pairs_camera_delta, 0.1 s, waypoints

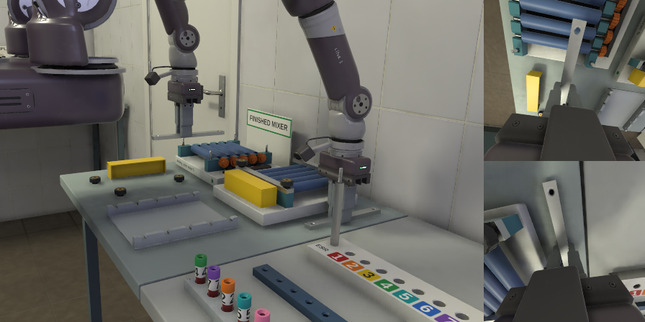R 195 105 889, -3 97 25, 52 23 -82, 17. L -144 -74 1110, -3 97 24, 51 22 -83, 17. Base. Camera 339, 3 -97 -25

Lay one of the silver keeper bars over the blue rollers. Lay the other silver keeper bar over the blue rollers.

R: position x=+0 y=+0 z=+0 rotation rx=+0.4 ry=+0.0 rz=+0.1 grip=-17 | L: position x=+37 y=-48 z=+127 rotation rx=+0.5 ry=+0.4 rz=+0.1 grip=-17 | base forward=+0 left=+0 turn_left=+0.0
